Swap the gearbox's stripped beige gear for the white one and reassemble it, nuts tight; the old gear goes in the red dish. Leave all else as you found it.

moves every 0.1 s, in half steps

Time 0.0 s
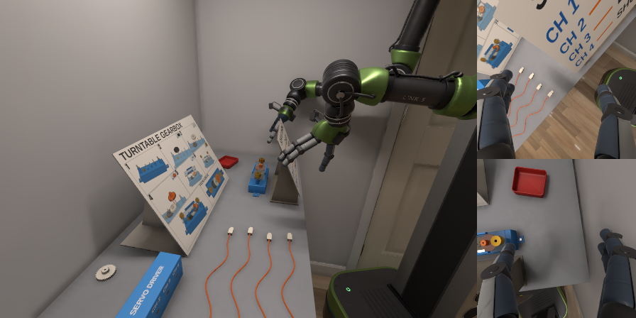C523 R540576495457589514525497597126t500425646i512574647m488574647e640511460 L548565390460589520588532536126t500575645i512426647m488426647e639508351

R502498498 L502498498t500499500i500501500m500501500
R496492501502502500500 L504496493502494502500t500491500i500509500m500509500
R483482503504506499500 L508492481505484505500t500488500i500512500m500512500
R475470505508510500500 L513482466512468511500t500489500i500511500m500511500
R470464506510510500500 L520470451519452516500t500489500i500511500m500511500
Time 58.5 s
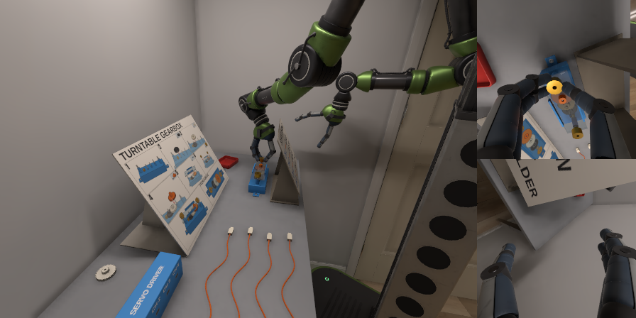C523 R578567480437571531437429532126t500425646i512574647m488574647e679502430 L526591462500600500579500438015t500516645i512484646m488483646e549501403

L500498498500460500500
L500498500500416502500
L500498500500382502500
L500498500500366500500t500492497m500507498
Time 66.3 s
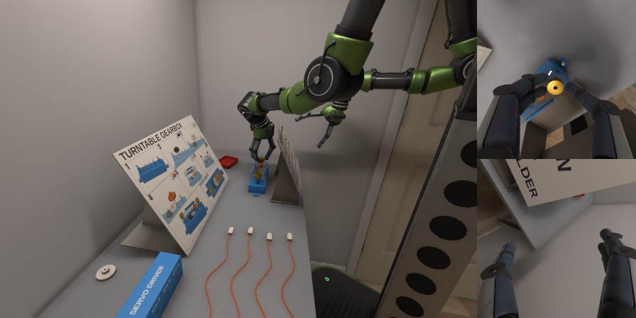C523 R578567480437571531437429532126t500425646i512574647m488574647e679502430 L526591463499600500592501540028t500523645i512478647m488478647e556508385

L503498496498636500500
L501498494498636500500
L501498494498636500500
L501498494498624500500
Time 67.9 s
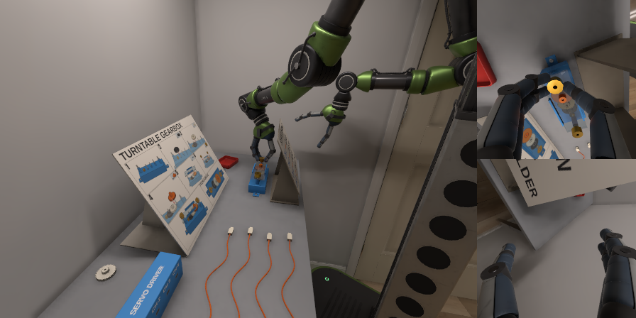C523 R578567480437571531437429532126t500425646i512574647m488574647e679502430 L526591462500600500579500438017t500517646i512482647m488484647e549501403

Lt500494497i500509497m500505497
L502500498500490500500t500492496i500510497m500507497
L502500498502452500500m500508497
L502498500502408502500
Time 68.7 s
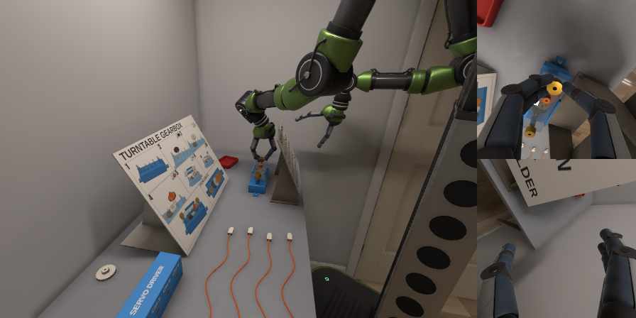C523 R578567480437571531437429532126t500425646i512574647m488574647e679502430 L526591463499600499597501524014t500516644i512488646m488483647e553506392

L501498496500362500500i500505498
L501498494500362500500i500502499m500515495
L504498493502360500500t500489496m500517493
L504498491502362500500i500497501m500519493
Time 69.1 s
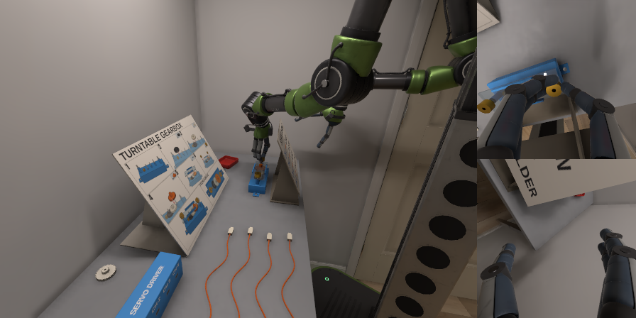C523 R578567480437571531436430532126t500425646i512574647m488574647e679502430 L525591464500600499549501587009t500514644i512495644m488480648e560510380

L506498489502370500500i500494502m500520492
L508498489502380500500i500499500m500515495
L507494493502410500500i500502499
L509486496502446500500t500489496i500498501
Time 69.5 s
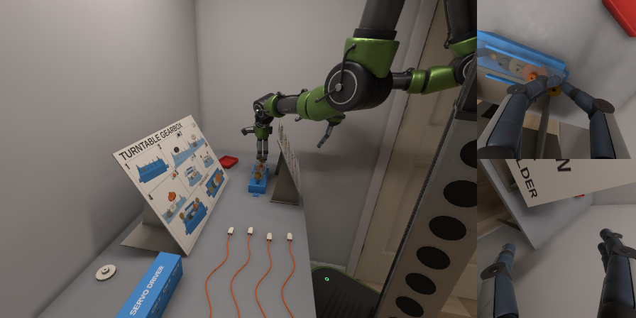C523 R578567480437571531436430531126t500425646i512574647m488574647e679502430 L524590463501600499488501599008t500515644i512499641m488480648e565511373

L510478500502482500500
L506474509502502502500
L507474526500518500500i500497501m500516494
L507476546500528500500
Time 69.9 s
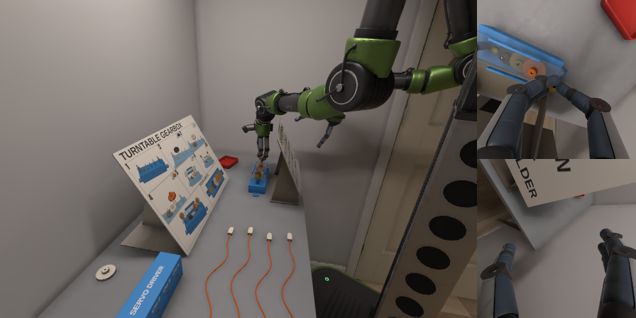C523 R578567479437571531436429531126t500425646i512574647m488574647e679502430 L525588465500600499489501599001t500506641i512496643m488481648e566511372

L504492564500534500500t500507504i500489504m500506499
L501510578500536500500m500503500
L501522566498528500500t500508504i500492503m500497502
L502516539i500497501
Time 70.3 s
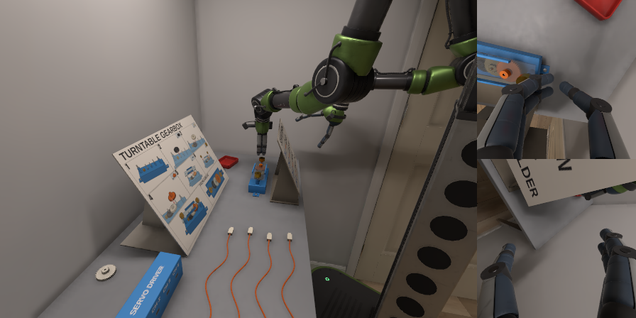C523 R578567480437571531437429532126t500425646i512574647m488574647e679502430 L526589477501600499507501600009t500514646i512487647m488488646e560509384

L502506513
hold
hold
L503502496500504500500t500506500i500494500m500493500
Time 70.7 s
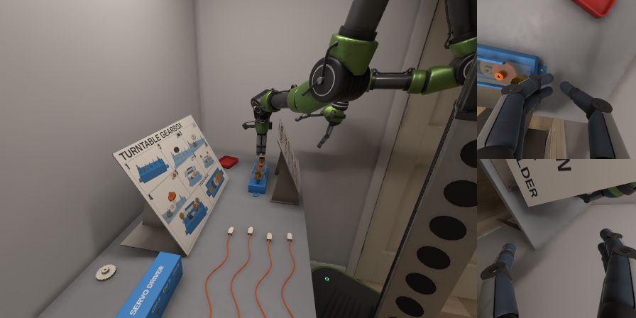C523 R578567479437571531437429531126t500425646i512574647m488574647e679502430 L526589478501600499508501600010t500514646i512487647m488487647e560509386

L500508498500510500500t500512500i500488500m500488500
L500508500498518500500
L500502498498528500500i500493500
L501494494496544499500
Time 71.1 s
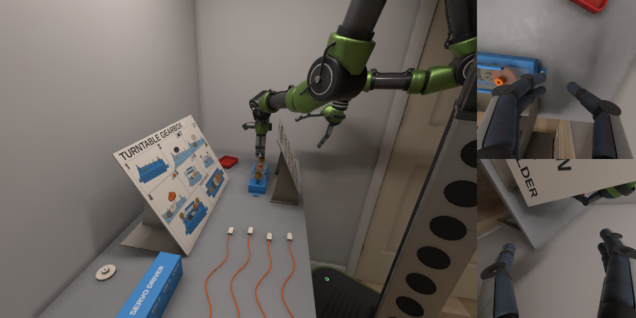C523 R578567480437571531436430532126t500425646i512574647m488574647e679502430 L526590478501600498520502598032t500525646i512476647m488476647e559508387

L502488490496558499500
L500480488496570499500
L500478488496576497500
L501478486496578497500
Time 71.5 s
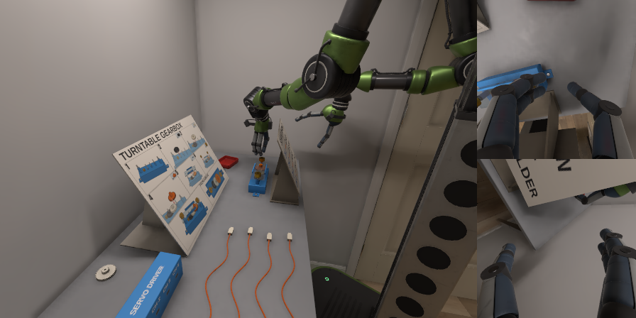C523 R578567480437571531437429532126t500425646i512574647m488574647e679502430 L526588476499600495557504582033t500526646i512476647m488476647e556507390

L499480484495580497500
L498480481496580497500
L498482479496580497500
L501486476497580495500
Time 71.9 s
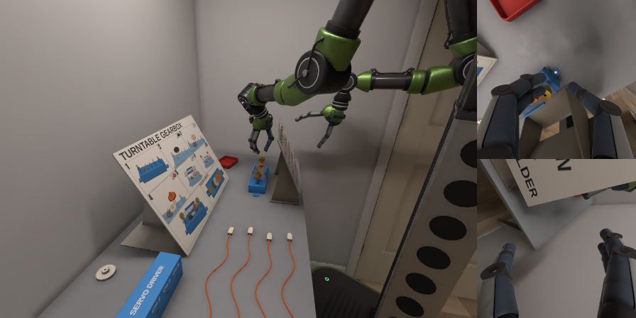C523 R578567480437571531437429532126t500425646i512574647m488574647e679502430 L526585473498600494588504547033t500526646i512476647m488476647e553505395

L501488476497580495500
L501492476497578495500
L501494474499578496500
L501498474501578496500
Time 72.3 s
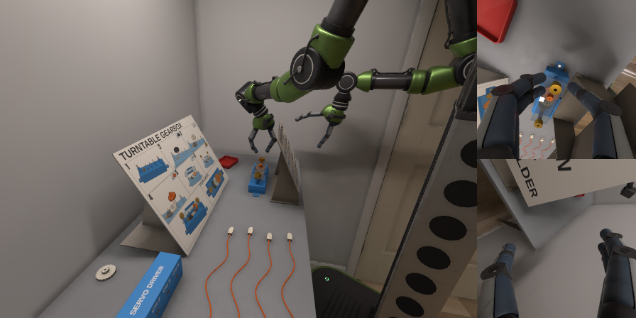C523 R578567480437571531437429532126t500425646i512574647m488574647e679502430 L526584469498600494600502502033t500526646i512476647m488476647e550503399

L502502472501580494500
L504506472503580495500
L504510472503578495500
L505514475505568495500
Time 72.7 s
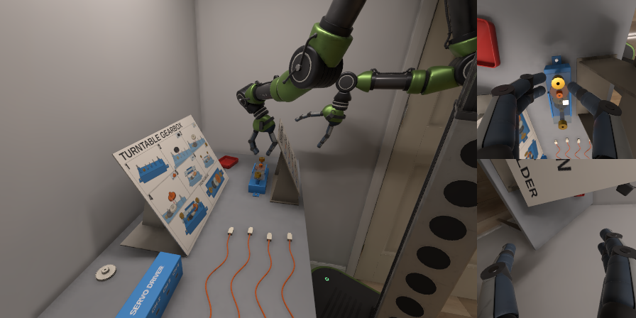C523 R578567480437571531437429532126t500425646i512574647m488574647e679502430 L526585464499600497590500456033t500526646i512476647m488476647e550502401

L505516476505556497500
L505520485505540497500
L504522489502524498500
L503522495
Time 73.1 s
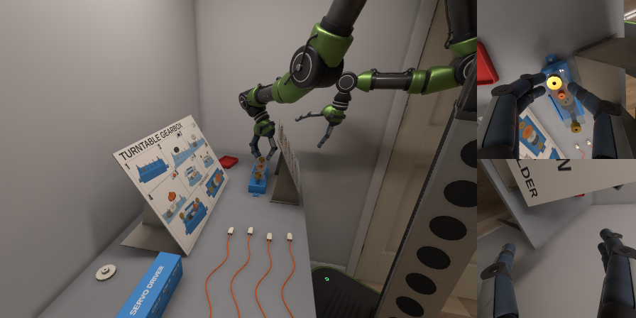C523 R578567480437571531437429532126t500425646i512574647m488574647e679502430 L527588462500600500578500438033t500526646i512476647m488476647e550502401

L501518496500504500500
L500512498
hold
hold
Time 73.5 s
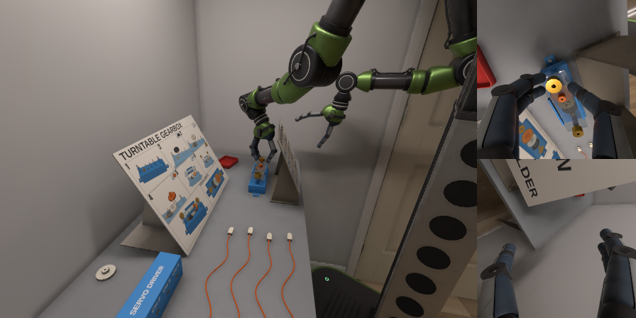C523 R578567480437571531437429532126t500425646i512574647m488574647e679502430 L527591462501600500577499436033t500526646i512476647m488476647e550502402

hold
Lt500495500i500505500m500504500
Lt500488500i500511500m500511500
Lt500496499i500503499m500503499
Lt500497500i500503500m500502500
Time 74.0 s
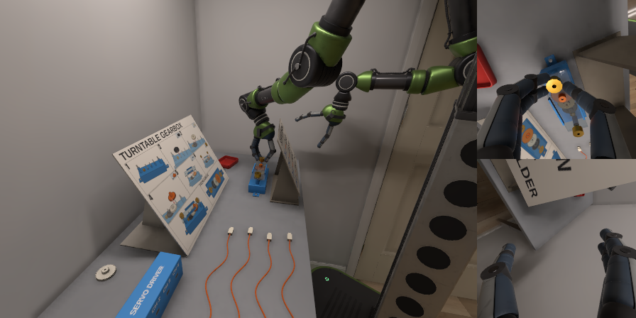C523 R578567480437571531437429532126t500425646i512574647m488574647e679502430 L526591462500600500577500436020t500519645i512481647m488481646e550502402

Lt500498499i500502499m500502499
Lt500492498i500507499m500506499
Lt500488496i500510497m500510497
Lt500488495i500511496m500511497
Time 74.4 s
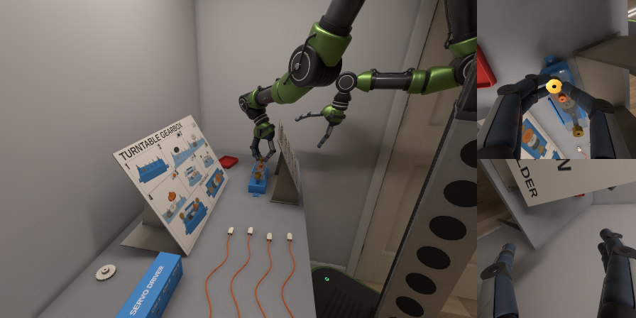C523 R578567480437571531437429532126t500425646i512574647m488574647e679502430 L526591462500600500577500436015t500515644i512483647m488483646e550502402

L502498498500492500500i500511496
L502498500500454500500t500490496
L502500502500410500500
L502500502500376500500
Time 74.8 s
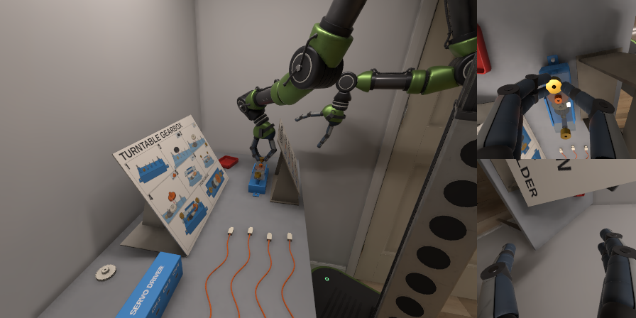C523 R578567480437571531437429532126t500425646i512574647m488574647e679502430 L527591462500600500593500463014t500514644i512483646m488483646e550503400

L500498500502362500500
L500498500502360500500
L500498500502360500500
L500498500500360500500
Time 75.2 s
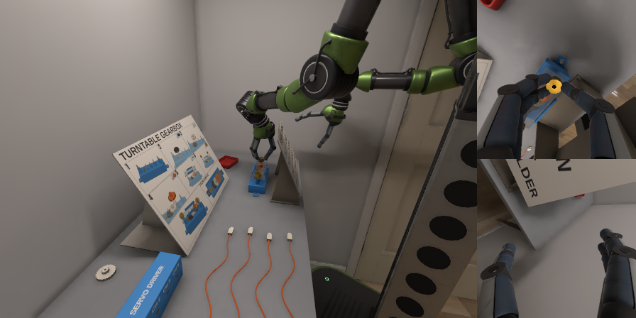C523 R578567480437571531437429532126t500425646i512574647m488574647e679502430 L527591463500600499590500543014t500515644i512483646m488484646e554507388

L500498500502360500500
L498498500502360500500
L498500498502362500500
L498500498502370502500
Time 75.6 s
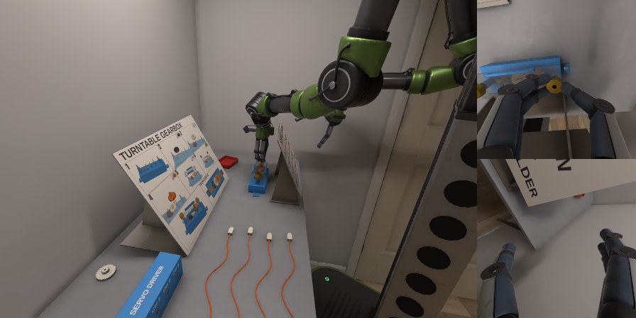C523 R578567480437571531437429532126t500425646i512574647m488574647e679502430 L526591463501600499530501595014t500515644i512484646m488484646e562511377

L499500496502380502500
L498498498502406502500
L500498498502442502500
hold
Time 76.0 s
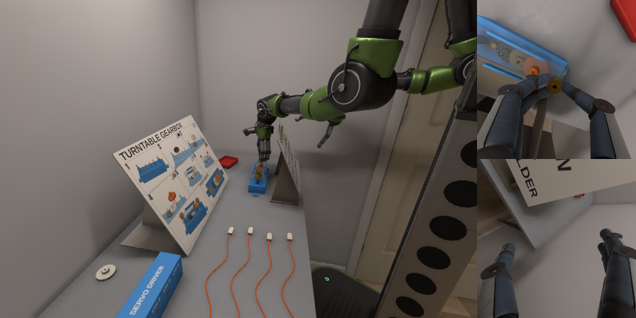C523 R578567480437571531437429532126t500425646i512574647m488574647e679502430 L526590463501600500479500598014t500515644i512484646m488484646e566511372

hold
hold
hold
hold
L501498496
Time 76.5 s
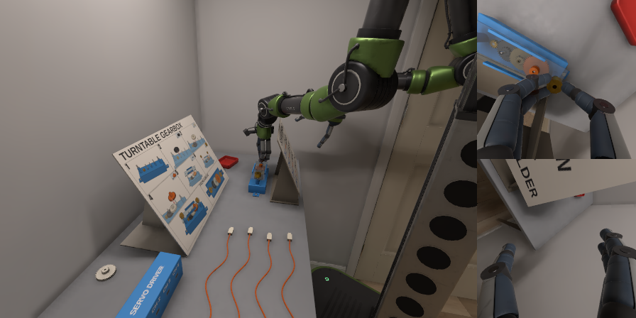C523 R578567480437571531437429532126t500425646i512574647m488574647e679502430 L526590463500600500478500598014t500515644i512484646m488484646e566511371

L501494496
hold
L500492498
L500492498
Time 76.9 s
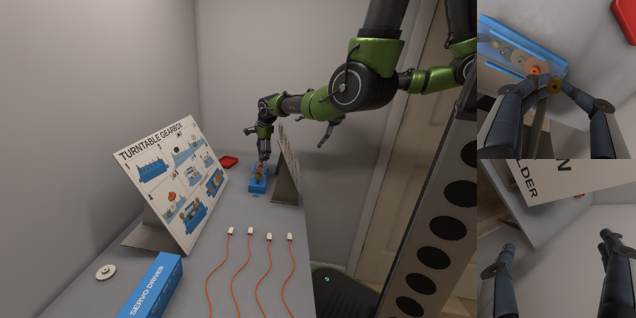C523 R578567480437571531437429532126t500425646i512574647m488574647e679502430 L526590463500600500479500598014t500515644i512484646m488484646e566511371

L502490498
L502490498
L502490498
L500492498
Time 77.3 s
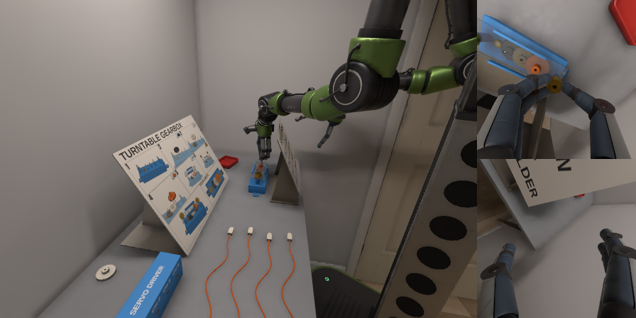C523 R578567480437571531437429532126t500425646i512574647m488574647e679502430 L526588463500600500478500598014t500515644i512484646m488484646e566511371

L500494498
hold
hold
hold
L496494511498504498500
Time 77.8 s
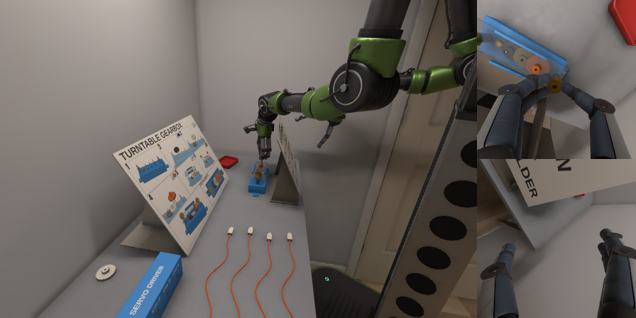C523 R578567480437571531437429532126t500425646i512574647m488574647e679502430 L526588463500600500478500598014t500515644i512484646m488484646e567511370

L493490527497512495500
L488490551495522495500
R500500500 L488496569497530493500
L493508576499534496500
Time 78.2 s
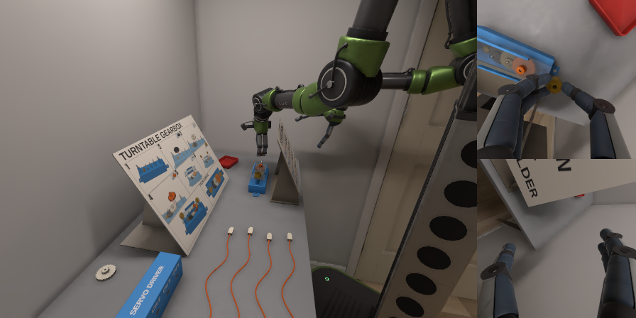C523 R578567480437571531437429532126t500425646i512574647m488574647e679502430 L524587472503600497491503600014t500515644i512484646m488484646e562510379

L499518575502534498500
L507534565504534501500
L513548556505532503500
L516564542505528503500
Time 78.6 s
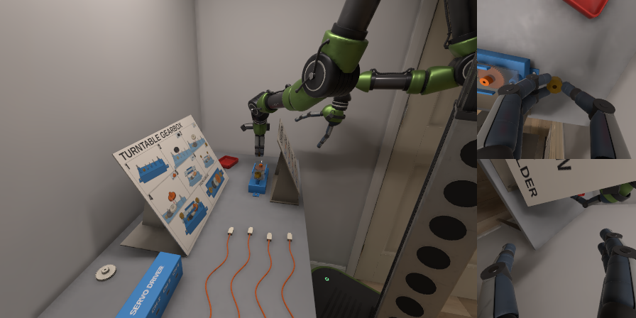C523 R578567480437571531436430532126t500425646i512574647m488574647e678502430 L525592482502600498509502600014t500515644i512484646m488484646e557507392

L514572531505522505500
L509568518503514505500
L506554509504508503500
L504538503
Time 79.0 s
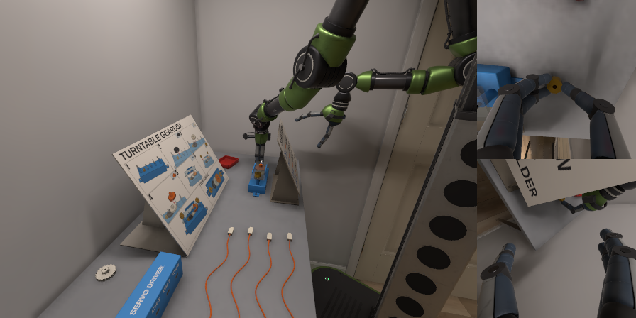C523 R578567480437571531437429532126t500425646i512574647m488574647e679502430 L527604487500600499519501598014t500515644i512484646m488484646e553502402

L502524498
L500512498
hold
hold
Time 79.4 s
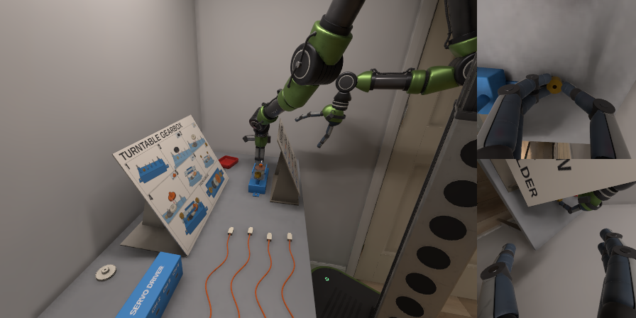C523 R578567480437571531437429532126t500425646i512574647m488574647e679502430 L527607487500600500520500598014t500515644i512484646m488484646e551501406

hold
Lt500492498i500507498m500506498
Lt500497499i500502499m500502499
Lt500501500i500499500m500499500
Lt500502500i500498500m500498500
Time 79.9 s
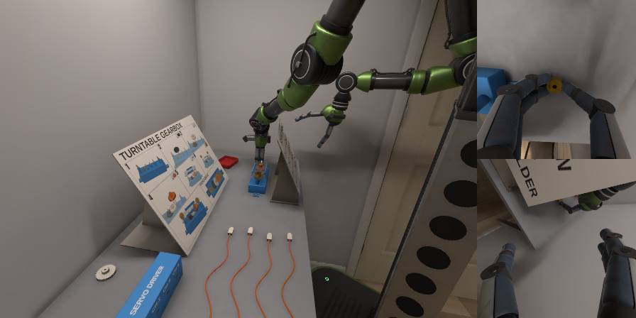C523 R578567480437571531437429532126t500425646i512574647m488574647e679502430 L527607487500600500520500598017t500517645i512483646m488483646e551501406

Lt500503500i500497500m500497500
Lt500504500i500496500m500496500
Lt500507500i500494500m500493500
hold
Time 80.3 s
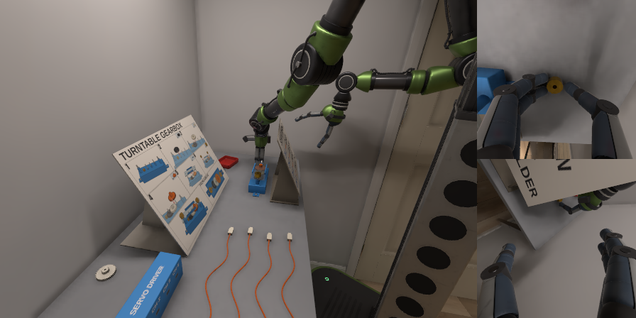C523 R578567480437571531437429532126t500425646i512574647m488574647e679502430 L527607487500600500520500598027t500522645i512478646m488478646e551501406

hold
hold
L500496498
L500490498
L500482498t500501500
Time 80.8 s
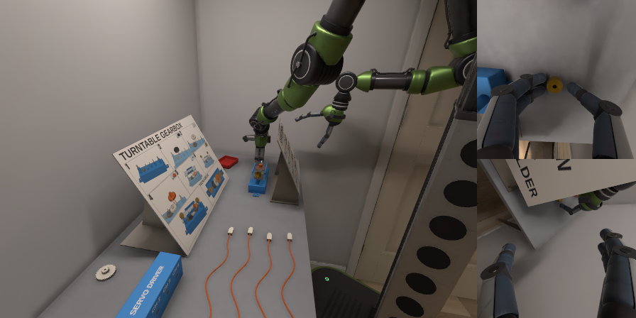C523 R578567480437571531437429532126t500425646i512574647m488574647e679502430 L527607487500600500520500598032t500525645i512476647m488475646e551501405

L500468498t500501501
L501452496500502500500
L498432489504512501500
L494418478508522502500
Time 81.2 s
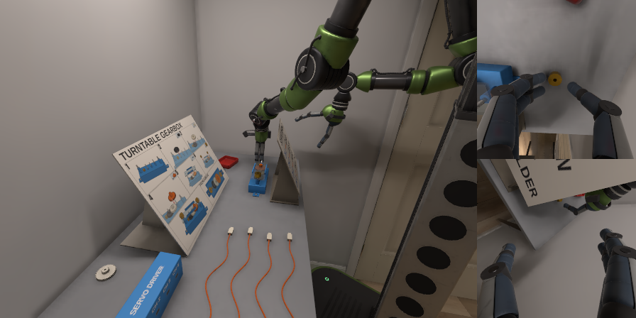C523 R578567480437571531437429532126t500425646i512574647m488574647e679502430 L527600487500600501522499598033t500526646i512476647m488475646e554504399

L489416463514538503500
L484424450516550503500
L477438430518562504500
L474450417518570504500
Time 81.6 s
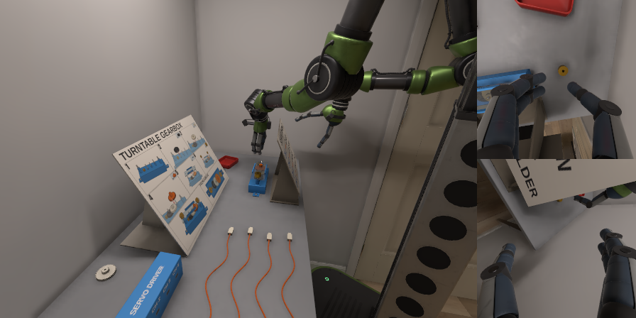C523 R578567480436571531437429532126t500425646i512574647m488574647e678502430 L524587480499600509546492588033t500526646i512476647m488475646e557508386

L473462401514574503500
L475472391510576502500
L477484379504578503500
L482494374500578502500
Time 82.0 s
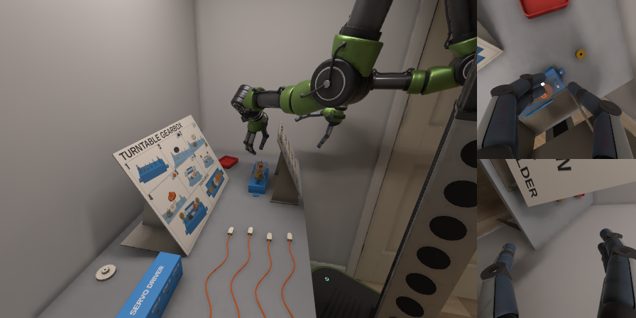C523 R578567480437571531437429532126t500425646i512574647m488574647e678502430 L520581462503599516579488560033t500526646i512476647m488475646e558510378

L489502371493578505500
L497510373489576506500
L503518382484570509500
L509522396482564511500
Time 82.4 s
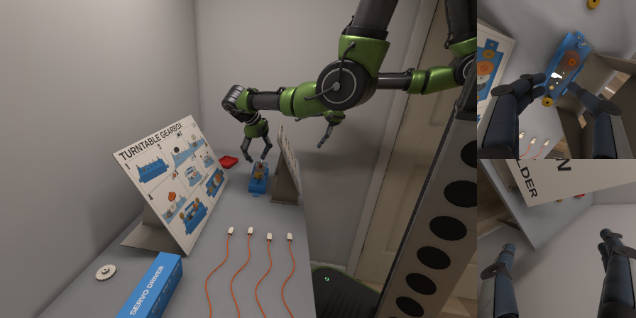C523 R578567480437571531437429532126t500425646i512574647m488574647e678502430 L518582441505599510598493521033t500526646i512476647m488475646e560511374

L510526418482552511500
L509526443486540509500
L509530467
L505534485495510503500
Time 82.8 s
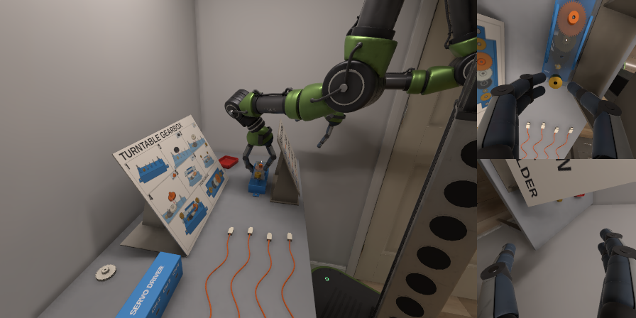C523 R578567480437571531437429532126t500425646i512574647m488574647e678502430 L520587429500600501600500495033t500526646i512476647m488475646e562511372

L503530495
L500522498
L500512498
hold
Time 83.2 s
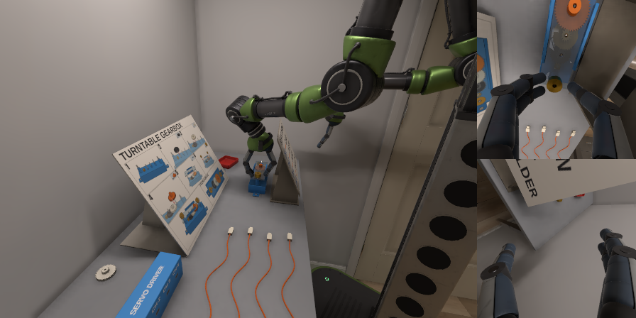C523 R578567480437571531436429532126t500425646i512574647m488574647e678502430 L520591429500600500600500494033t500526646i512476647m488475646e562511372

hold
hold
Lt500495500i500504500m500503500
Lt500494500i500505500m500504500
Lt500494500m500504500
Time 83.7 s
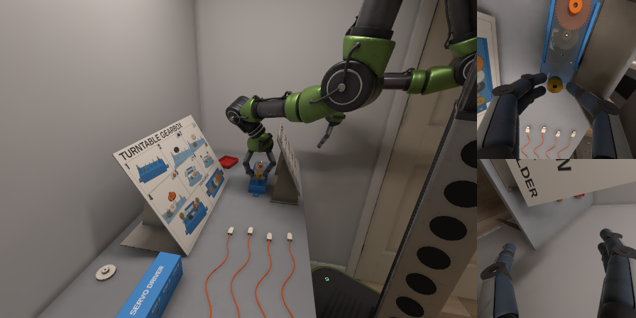C523 R578567480437571531437429532126t500425646i512574647m488574647e678502430 L520592429500600500600500494030t500524646i512477647m488476646e562511372

Lt500494500i500505500m500504500
Lt500494500i500505500m500504500
Lt500494500i500505500m500504500
Lt500499499i500502500m500504500
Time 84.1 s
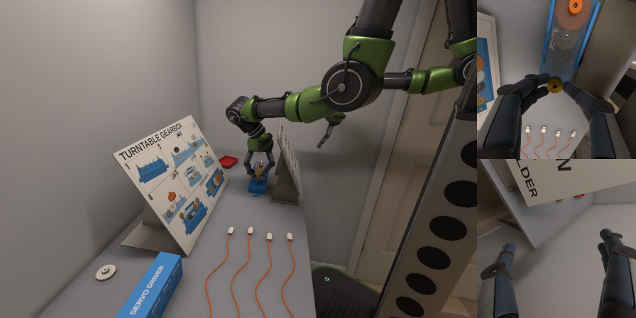C523 R578567480437571531437429532126t500425646i512574647m488574647e678502430 L520592429500600500600500494018t500517646i512482647m488482646e562511372

Lt500500499i500500499m500504500
Lt500491497i500506498m500504499
Lt500479491i500515494m500512495
Lt500475488i500518493m500516493
Lt500476488i500519493m500516493
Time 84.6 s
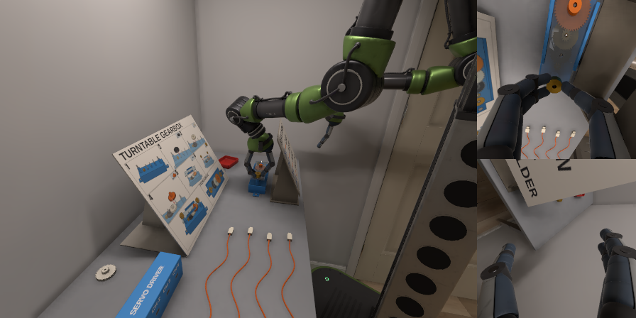C523 R578567480437571531437429532126t500425646i512574647m488574647e678502430 L520592429500600500600500494014t500515645i512483646m488484646e562511372

L500498500500494500500t500474486i500521491m500518492
L500498500500458500500t500472485i500524490m500520491
L500498502500414500500i500523490
L500498502500382500500t500471484i500524490m500521491
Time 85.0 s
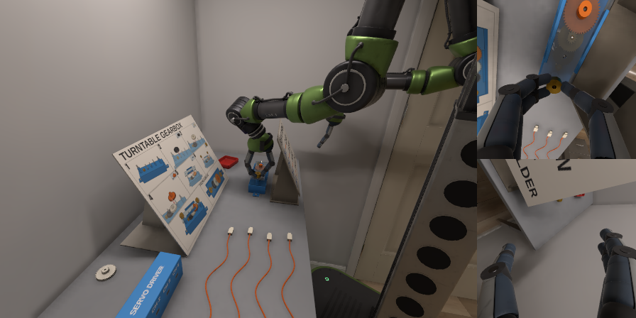C523 R578567480437571531437429532126t500425646i512574647m488574647e678502430 L520592429500600500600500506013t500514645i512484646m488484645e563511370

L500498502500368500500
L498498500502366500500
L498498500502364500500
L498498500502364500500
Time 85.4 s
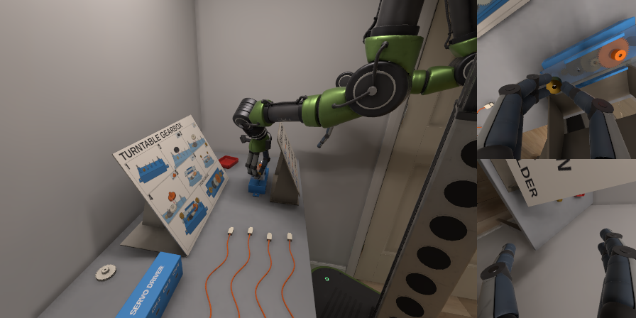C523 R578567480437571531437429532126t500425646i512574647m488574647e678502430 L520592429500600499569501573012t500514645i512485646m488485645e572511363

L498498498502366500500
L498498498502372500500
L499498496502380502500
L499498496502408502500
